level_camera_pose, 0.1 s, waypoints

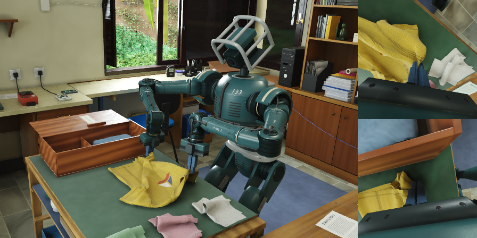R -121 715 1569, -17 96 22, 82 1 57, 2. L 72 658 1299, -9 99 -14, 82 -1 -57, 3. Base. Camera 764, 1 32 95, 100 -3 0
R470679642483596522582501557002 L518665575491599486582499443003 B500500500

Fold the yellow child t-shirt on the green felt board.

R470679642483596522582501557030 L518664575491598485582499443002
